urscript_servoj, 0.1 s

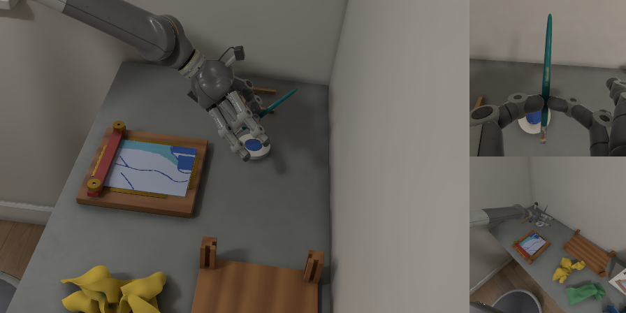R joints -50 57 -64 90 44 19 88, 851 6 119, 71 -35 -62, -42 -91 4, 4, tips 0 -18 158, 30 100 174, 0 10 160, -30 100 174. Torso joints 630. Base. Camera 474 -864 905, 26 67 -69, 95 -30 6
servoj([-0.8694, 0.9904, -1.1118, 1.5675, 0.7730, 0.3303, 1.5350])
rq_move(248)
set_thumb([0.000, -0.018, 0.158])
set_index([0.030, 0.100, 0.174])
set_middle([0.000, 0.010, 0.160])
set_ring([-0.030, 0.100, 0.174])
set_torso([0.630])
set_base([0.000, 0.000, 0.0000])

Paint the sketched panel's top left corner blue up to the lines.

servoj([-0.7785, 1.0874, -1.1131, 1.3906, 0.7623, 0.4092, 1.5659])
rq_move(255)
set_thumb([0.000, -0.015, 0.156])
set_middle([0.000, 0.005, 0.158])
set_base([0.000, 0.000, 0.0004])
